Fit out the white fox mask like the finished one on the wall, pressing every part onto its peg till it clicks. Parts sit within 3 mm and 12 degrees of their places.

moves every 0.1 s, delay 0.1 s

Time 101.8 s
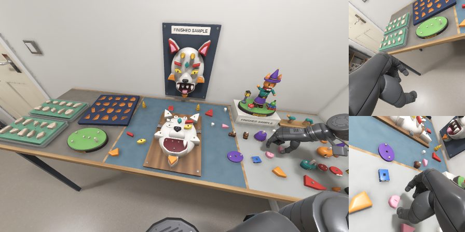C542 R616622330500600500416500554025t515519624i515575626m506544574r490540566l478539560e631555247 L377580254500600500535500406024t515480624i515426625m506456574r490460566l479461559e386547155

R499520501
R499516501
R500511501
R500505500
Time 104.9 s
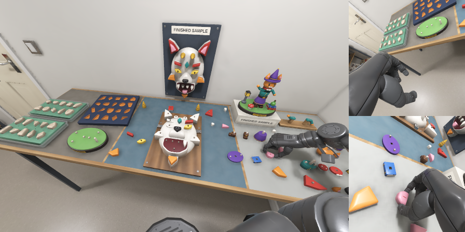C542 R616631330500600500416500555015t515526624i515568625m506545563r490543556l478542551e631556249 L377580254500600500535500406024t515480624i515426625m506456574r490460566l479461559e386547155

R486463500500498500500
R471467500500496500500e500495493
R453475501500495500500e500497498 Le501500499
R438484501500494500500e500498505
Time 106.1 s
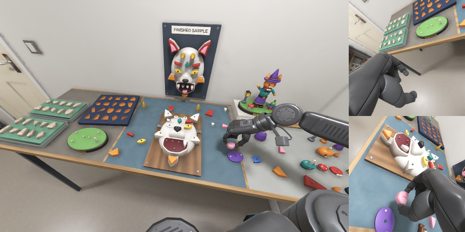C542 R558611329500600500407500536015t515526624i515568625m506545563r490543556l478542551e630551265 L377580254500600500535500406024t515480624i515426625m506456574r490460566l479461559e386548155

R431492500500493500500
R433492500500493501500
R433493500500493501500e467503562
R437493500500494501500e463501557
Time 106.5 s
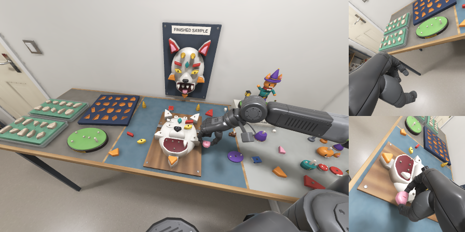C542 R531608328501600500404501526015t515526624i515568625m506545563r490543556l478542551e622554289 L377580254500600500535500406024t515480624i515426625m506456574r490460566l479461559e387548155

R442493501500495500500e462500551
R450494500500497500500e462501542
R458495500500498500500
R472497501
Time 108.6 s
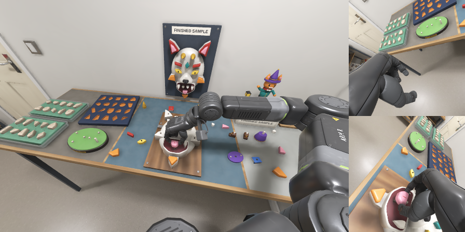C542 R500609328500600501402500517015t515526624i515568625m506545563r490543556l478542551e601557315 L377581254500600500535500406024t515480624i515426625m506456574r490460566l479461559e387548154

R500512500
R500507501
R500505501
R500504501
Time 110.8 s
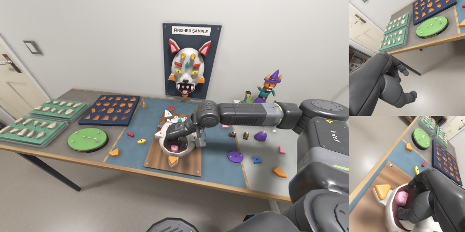C542 R500615328500600501401500517025t515519624i515575625m506543573r490541563l478540557e601560315 L377581254500600500535500406024t515480624i515426625m506456574r490460566l479461559e387548154

R498489499i500496500
R498492499499500500500t500505500i500496500
R498497499t500504500i500496500
Rt500504500i500496500
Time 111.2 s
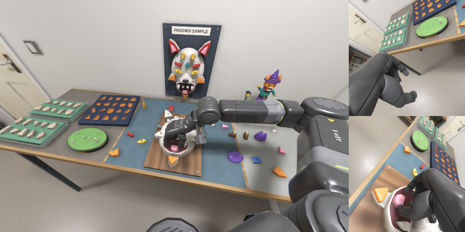C542 R499611328500600500401500517017t515525625i515570625m507543574r490541566l478539560e601558315 L377581254500600500535500406024t515480624i515426625m506456574r490460566l479461559e387548154

R500500501t500505500i500496500
Rt500505500i500496500
R500501501t500504500i500496500
R500502501t500505500i500495500
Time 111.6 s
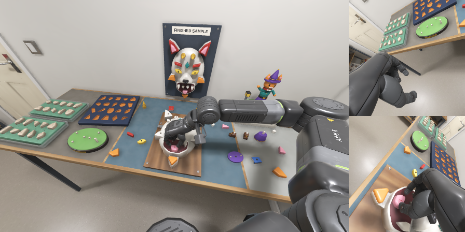C542 R499611327500600500401500517009t515531625i515566625m507543574r490541566l478539560e600558315 L377581254500600500535500406024t515480624i515426625m506456574r490460566l479461559e387548154

R500503501t500505500i500495500
R501503501t500505500i500495500
R501503501t500505500i501495500
R501506501t500505500i501495500
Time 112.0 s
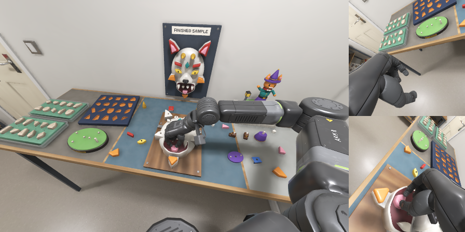C542 R499613327500600500401500517000t515536625i516560626m507544574r490541566l478539560e600559315 L377581254500600500535500406024t515480624i515426625m506456574r490460566l479461559e387548154

R500509501t500505500i501495500e499500501
R500513501t500506499i500495500
R500516501t500506498i500496499
Rt501512496i501491497m500500498r500500498l500501498
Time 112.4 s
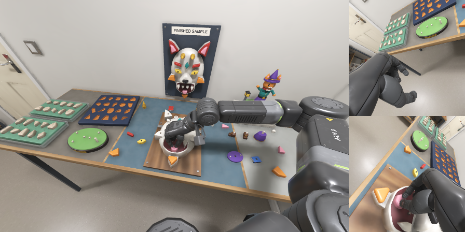C542 R499613328500600501401499517000t515537625i516554626m507544574r490541566l478539560e600558316 L377580254500600500535500406024t515480624i515426625m506456574r490460566l479461559e387548155

Rt501514496i501491497m500500497r500500497l501500497
Rt502515496i502490497m500500497l501501497
Rm500500497r500500497l501501497
Rt501516495m500500497r500500497
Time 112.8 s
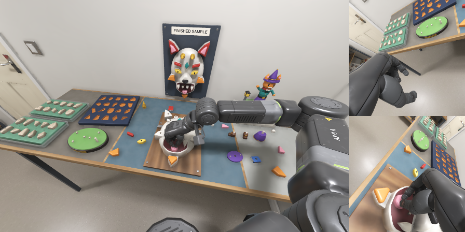C542 R499613328500600501401500517000t515537625i517549624m507544571r490541563l479540557e599558317 L377581254500600500535500406024t515480624i515426625m506456574r490460566l479461559e386548156

R496509502t501512496i500498498m500500498l500500499
R487497502499502500500t501500499i499509501m500500501r500500501l500499501
R473491503500507501500t500487499i498521501m500500505r499500503l500500503
R457492503500513501500t500482499i498524501m500500505r499501504l500500503
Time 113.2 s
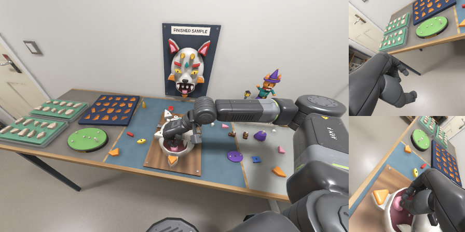C542 R496612328501600500402501519000t515538625i517553624m507544570r491541562l479540556e597558318 L377580254500600500535500406024t515480624i515426625m506456574r490460566l479461559e386548155

R446495502500520501500m500500502r500500502l500500502
R436498502501526501500i499508500m500500501r500500502l500500502e431505531
R432500503501529501500e419505527
R428500504501530501500l500499501e411505520
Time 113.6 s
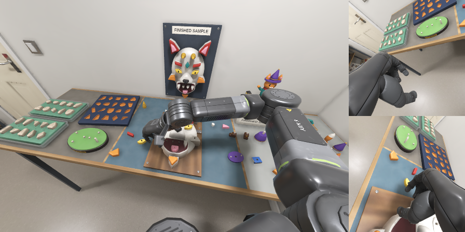C542 R474610328500600500411500546024t515520624i515574625m507544573r490541565l479540559e579559328 L377580254500600500535500406024t515480624i515426625m506456574r490460566l479461559e387548154

R428501504500531500500e406506510
R428500504500531500500e406504500
R433505503501529500500e412505491
R440510503501526500500e423506484
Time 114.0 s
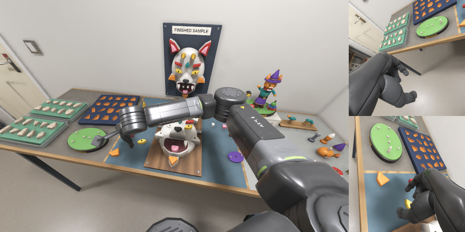C542 R446611330500600499437501578025t515519624i515574625m507543574r490541566l478539560e543561332 L377580254500600500535500406024t515480624i515426625m506456574r490460566l479461559e388547154

R455518502501520500500
R471526502501513500500
R486525502
R496514502500502501500
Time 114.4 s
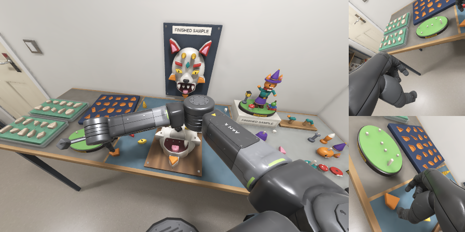C542 R430619330501600500457500590025t515519624i515574625m507543574r490541566l478539560e519565326 L378580254500600500535500406024t515480624i515426625m506456574r490460566l479461559e388548154

hold
hold
R501499500
hold
hold
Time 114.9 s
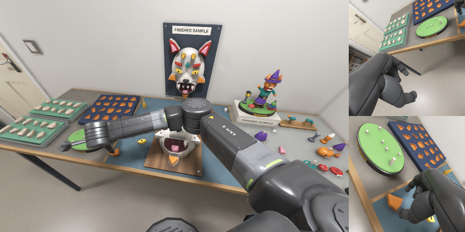C542 R429621330500600500458500591025t515519624i515574625m507543574r490541566l478539560e517567325 L378580254500600500535500406024t515480624i515426625m506456574r490460566l479461559e388548154

R501499500
R502499500
hold
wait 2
R501510500
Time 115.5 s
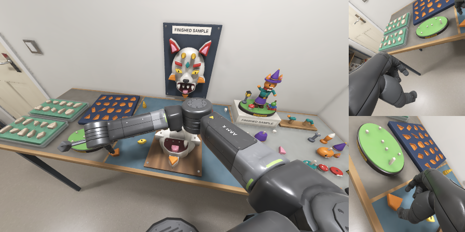C542 R429621330500600500458500591025t515519624i515574625m507543574r490541566l478539560e518567325 L378580254500600500535500406024t515480624i515426625m506456574r490460566l479461559e388548154

R501519500
R501524500
R500520501
R501516500
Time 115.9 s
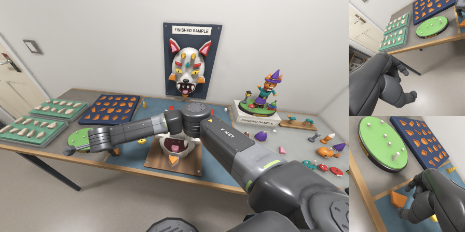C542 R429628330500600500458500591025t515519624i515574625m507543574r490541566l478539560e518571325 L378580254500600500535500406024t515480624i515426625m506456574r490460566l479461559e388548154

R501511500e498503498
R501506500
hold
hold
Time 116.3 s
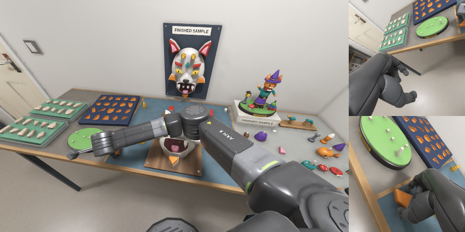C542 R429632330500600500458500591025t515519624i515574625m507543574r490541566l478539560e517573324 L377580254500600500535500406024t515480624i515426625m506456574r490460566l479461559e388548154

Rt500503500i500498500
Rt500505500i500496500
Ri500496500
Rt500504500i500496500
Rt500504500i500496500
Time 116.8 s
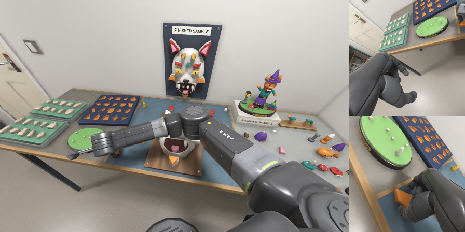C542 R429632330500600500458500591019t515523624i515571625m507543574r490541566l478539560e517573324 L378580254500600500535500406024t515480624i515426625m506456574r490460566l479461559e388548154

Rt500504500i500496500
Rt500501500i500498500
Rt501505499i501494499m500500498r500500498l501501498
Rt501508498i501492498m500500497r500500497
Ri501492498m500500497l501501497
Rt500510498i501490498m500500497r500500497
Rm500500497r500500497l500500498
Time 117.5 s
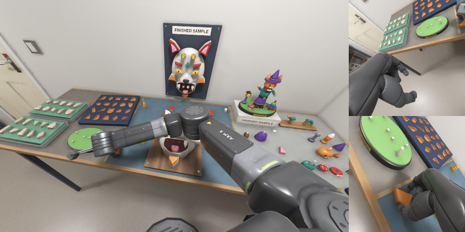C542 R429632330500600500458500591016t515525624i515568625m507544571r490541563l479540557e517573324 L378580254500600500535500406024t515480624i515426625m506456574r490460566l479461559e388548154

Rm500500497l500500498
Rt501510498m500500497r500500497l500500498
R501492501m500500497l500501498
R501480501m500500497r500501497l500501498
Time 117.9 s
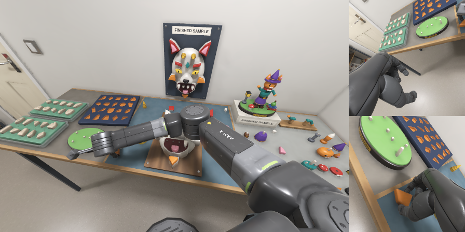C542 R429632330500600500458500591015t515526624i515568625m507544568r490541560l479540555e517573324 L378580254500600500535500406024t515480624i515426625m506456574r490460566l479461559e388548154

R501467501500496500500
R502458500500488500500m500501498r500501498l500501498
R510457502500480500500e522474513
R522463504500474500500e537477516
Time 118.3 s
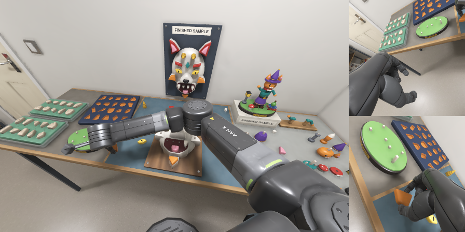C542 R429621330500600500452500588016t515526624i515568625m507544564r490541558l478541552e519568326 L378581254500600500535500406024t515480624i515426625m506456574r490460566l479461559e388548154

R534473506500471500500m500501499r500501499l500500499e550483516
R541481506500470500500e557489513
R544487507499469500500e560491509
R544491507499469500500
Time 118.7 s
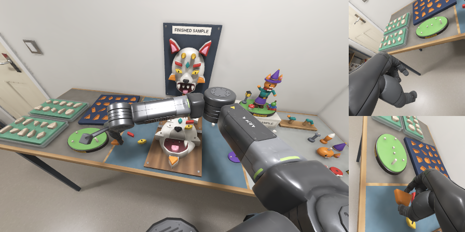C542 R440610332500600501423500564016t515526624i515568625m507545563r490542556l478542551e538560332 L378580254500600500535500406024t515480624i515426625m506456574r490460566l479461559e388548154

R544492507499469500500
R544493506500469500500
R544493507500470500500
R544494507499470500500
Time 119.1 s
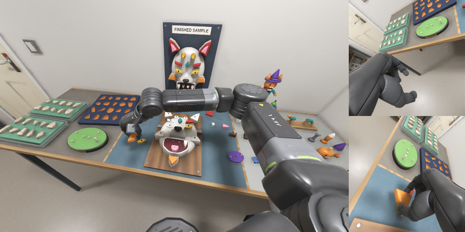C542 R457606334500600501404500526016t515526624i515568625m507545563r490542556l478541551e560558332 L377580254500600500535500406024t515480624i515426625m506456574r490460566l479461559e387548154

R544493507499469500500
R545494507499469499500
R545493508500469499500
R544494507500469499500
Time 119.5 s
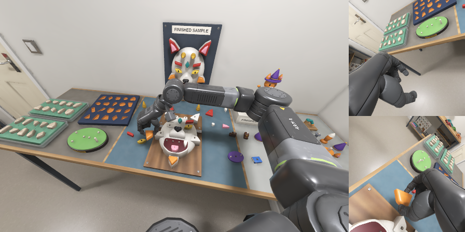C542 R475603337500600500401500485016t515526624i515568625m507545563r490542556l478541551e574559329 L377580254500600500535500406024t515480624i515426625m506456574r490460566l479461559e387548154

R544493507500469500500
R545494507499469499500e512499495
R545494508499469499500e507498497
R545494508500468499500e505497498
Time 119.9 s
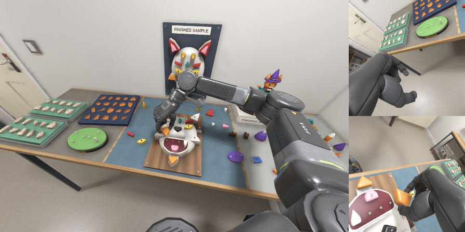C542 R492601339499600500416499446016t515526624i515568625m507545563r490542556l478541551e581561326 L377580254500600500535500406024t515480624i515426625m506456574r490460566l479461559e387548154

R544494507500469499500e505497498
R545494507500469499500e505496498
R545499507500470498500e504498498
R544508507500472498500e506500497
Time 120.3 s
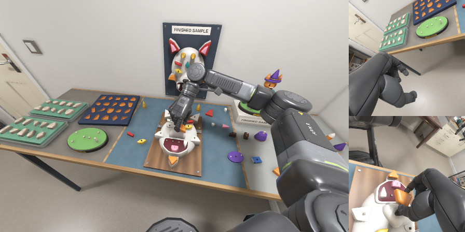C542 R509598342498600500445500416016t515526624i515568625m507545563r490542556l478541551e584560325 L377580254500600500535500406024t515480624i515426625m506456574r490460566l479461559e387548154

R538517506499478498500
R526526505499486499500
R513524503500493499500
R505514501
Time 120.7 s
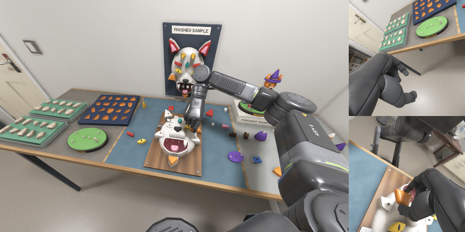C542 R523604344499600500473499404016t515526624i515568625m507545563r490542556l478541551e587561324 L377580254500600500535500406024t515480624i515426625m506456574r490460566l479461559e387548154

hold
hold
hold
hold
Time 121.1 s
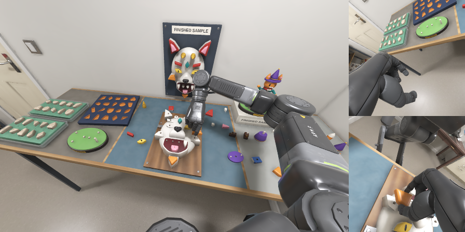C542 R525607344500600500475500403016t515526624i515568625m507545563r490542556l478541551e587562323 L377580254500600500535500406024t515480624i515426625m506456574r490460566l479461559e387548154

R500510501499499499500
R500520501
R501523501499499499500
R501517501
R500511501
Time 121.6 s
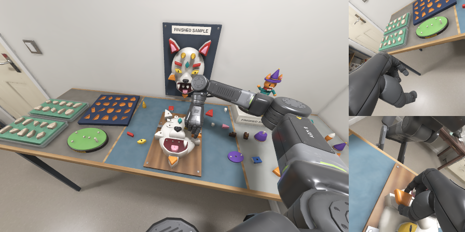C542 R525613344501600499476499403016t515526624i515568625m507545563r490542556l478541551e586565324 L377580254500600500535500406024t515480624i515426625m506456574r490460566l479461559e387548154

R500508500
R500505500
R501504500
R501504501
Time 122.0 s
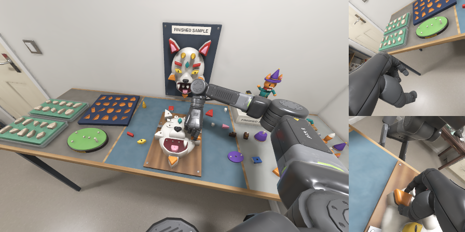C542 R525617344501600499476499403016t515526624i515568625m507545563r490542556l478541551e586566324 L377580254500600500535500406024t515480624i515426625m506456574r490460566l479461559e387548154

R501505501
hold
hold
hold
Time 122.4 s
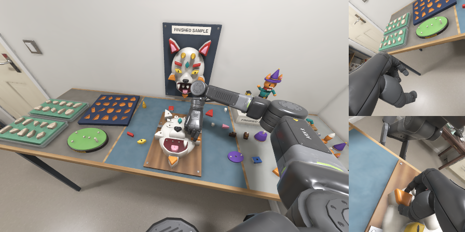C542 R525618345501600499476499403016t515526624i515568625m507545563r490542556l478541551e586567324 L377580254500600500535500406024t515480624i515426625m506456574r490460566l479461559e387548154

Rt501505499i501495499
R500499500t500499500i500499500
Ri500501500
Rt500499500i500502500
Rt500498500i500503500
Rt500497500i500503500
Rt500494500i500505500m500499504r500499502l501499503
Rm500498507r500498506l500499503
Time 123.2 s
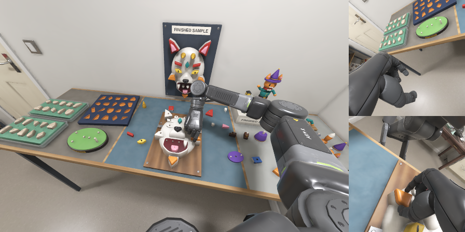C542 R525618344501600499476499403021t515523624i515572626m507545563r490542556l478541551e586567323 L377580254500600500535500406024t515480624i515426625m506456574r490460566l479461559e387548154

Ri500502500m500498507l501498506
Rm499500506
Rm499500505r500500502l500500503
R501499501r500500502l500500502
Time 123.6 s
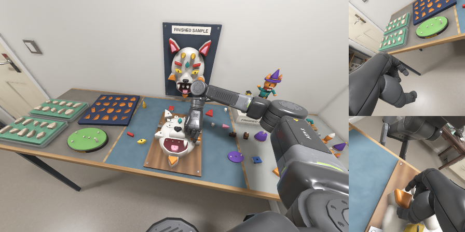C542 R525618344501600499476499403026t515518624i515575626m507543571r490540562l479539556e586567323 L377580254500600500535500406024t515480624i515426625m506456574r490460566l479461559e387548154

R501495501m500500502r500500502l500500502
R500491501t500503500i500496500r500500503l501499502
R499488500t500505500i500494500
R499489500i500494500
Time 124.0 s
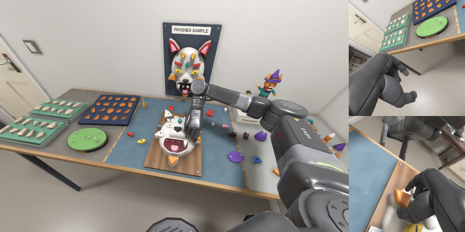C542 R525617344501600499476499403026t515518624i515575626m506543574r490540565l479539559e586566323 L377580254500600500535500406024t515480624i515426625m506456574r490460566l479461559e387548154

R499492500501500501500t500505500i500494500
Rt500504500i500494500
Rt500504500i500494500
Rt500504500i500493500
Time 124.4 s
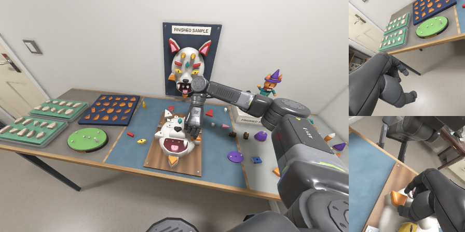C542 R524613344500600500476500403016t515524624i515567626m506543574r490540566l479539560e586565323 L377580254500600500535500406024t515480624i515426625m506456574r490460566l479461559e387548154

Rt500504500i500493500
Rt500505500i500493500
R500501500t500505500i501493500
R500502500t500505500i501493500
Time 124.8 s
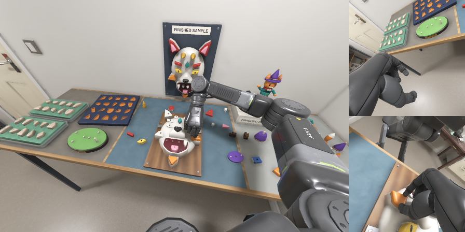C542 R524613344500600500476500403008t515529624i516559626m506544574r490540566l479539560e586565323 L377580254500600500535500406024t515480624i515426625m506456574r490460566l479461559e387548154

R500503500t500505500i501493499
R501504501t500505500
R501506501t500505500
R501509501t500505500e500500500
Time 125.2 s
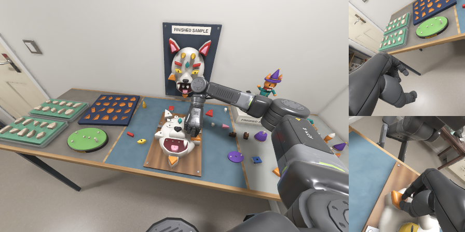C542 R524615344500600500476500403000t515535625i517551626m506544574r490540566l479539560e586566323 L377580254500600500535500406024t515480624i515426625m506456574r490460566l479461559e387548154

R501513501t500505500
R501516502t500506499
R501516502t500506498i500496499
Rt501510496i502491497m500500497r500500498l500501498
